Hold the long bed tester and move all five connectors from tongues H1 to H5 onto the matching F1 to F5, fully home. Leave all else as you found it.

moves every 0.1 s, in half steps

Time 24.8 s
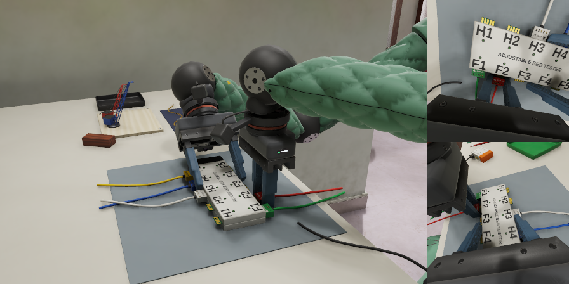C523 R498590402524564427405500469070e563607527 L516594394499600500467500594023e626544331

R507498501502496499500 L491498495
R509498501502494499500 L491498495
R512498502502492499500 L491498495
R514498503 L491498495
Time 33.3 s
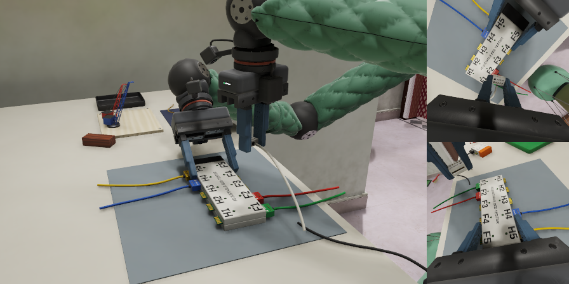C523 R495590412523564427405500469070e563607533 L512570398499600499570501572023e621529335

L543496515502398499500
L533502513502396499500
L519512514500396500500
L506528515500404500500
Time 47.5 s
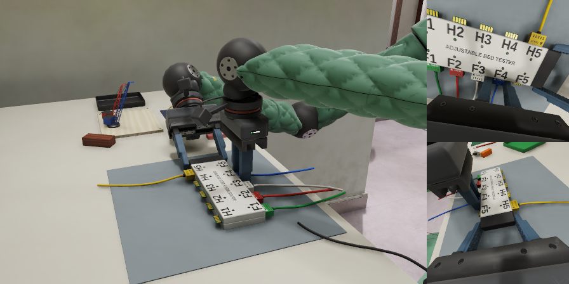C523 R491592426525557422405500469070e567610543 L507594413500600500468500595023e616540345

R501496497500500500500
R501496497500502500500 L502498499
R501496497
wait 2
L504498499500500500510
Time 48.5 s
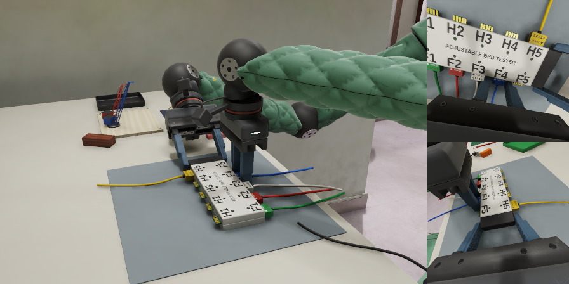C523 R491592426525558422405500470070e567610543 L508594412499600500468500595030e616540345

L503480501
L503466501500502500500
L502456499500504500500
L499454498501518502500
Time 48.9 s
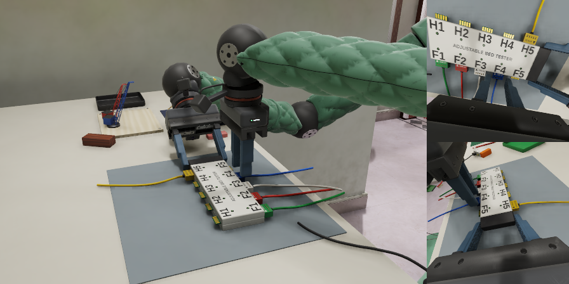C523 R491592426525558422405500470070e567610543 L507587412499600500470500596030e615537345

L496462495501538502500
L488476492500564500500
L480488488500586500500
L475496486500598500500
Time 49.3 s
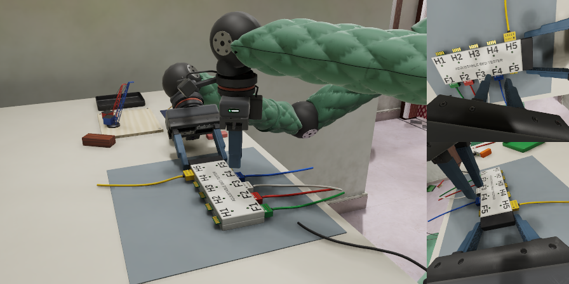C523 R491592426525558422405500470070e567610543 L504584411499600500520500598030e615534346

L472496483500600500500
L470494484499602503500
L470496484499600503500
L472496483501598502500
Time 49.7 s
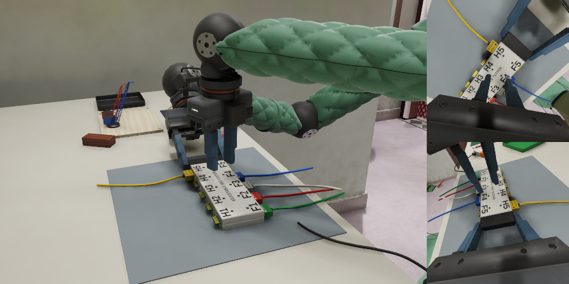C523 R491592426524558422405500470070e567610543 L497584407499600501581501559030e612532350

L469496482500600500500
L472496483500598500500
L472496483498600501500
L474498483499600503500
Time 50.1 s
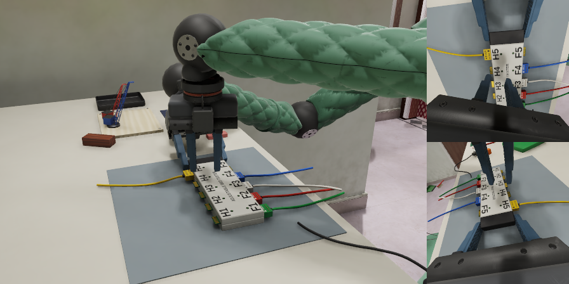C523 R491592426524558422405500470070e567610543 L490583404500600501600500491030e609531356

L476496488501600502500
L481496490500602500500
L484498498498602501500
L487504516498598501500
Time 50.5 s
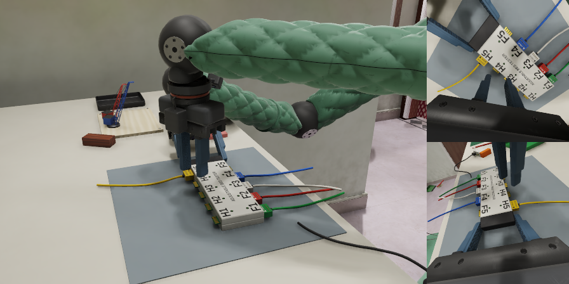C523 R490592426524558422405500470070e567610543 L485584403500600501568500427030e607530361

L489506532498588501500
L488510546499566503500
L488510546501540502500
L490508540500520500500
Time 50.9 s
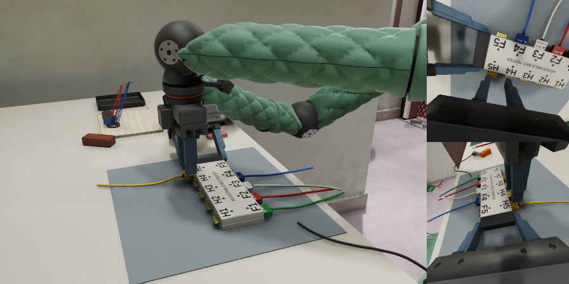C523 R490592426524558422405500470070e567610543 L482587412500600500531500405030e604530370

L494504528
L500502515
hold
R504496499
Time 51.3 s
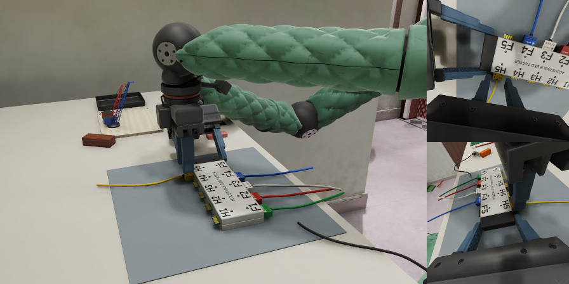C523 R490592426524558422405500470070e567609543 L482588415500600500531500405030e603531374

L504496499
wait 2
L504500499
L504506499500502500500
L504514499
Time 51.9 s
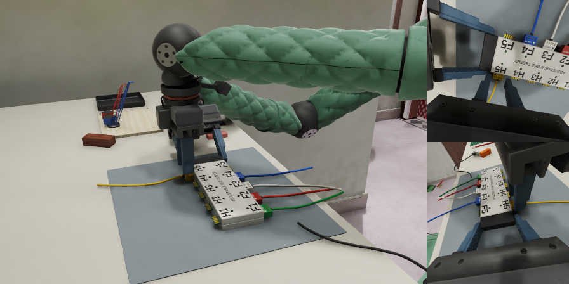C523 R491592426524558422405500470070e567610543 L481588415500600500530500405030e603531374

L504522500
R503496501 L504522500
L504516500
L504506499
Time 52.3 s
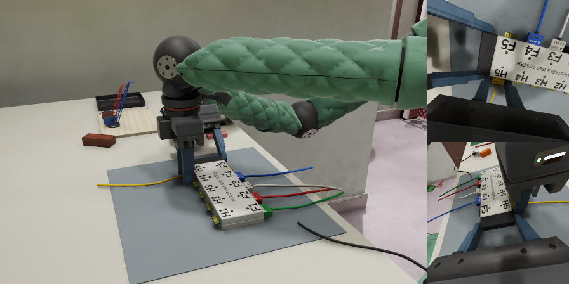C523 R491592426524558422405500470070e567610543 L481593415501600500530500405030e603534374

R502496499498498501500 L504502499501500502470
hold
hold
hold
L503496501
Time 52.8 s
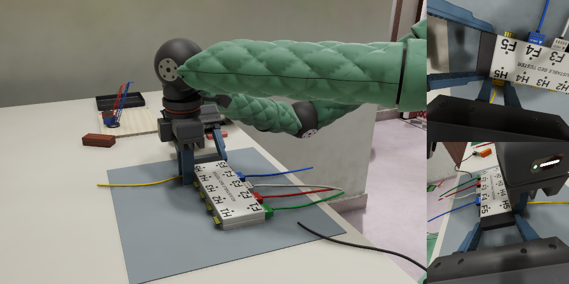C523 R491592426525558422405500470070e567609542 L481594414500600500530500405023e603534374

L497496499
L492496497
L484496493
L479496491
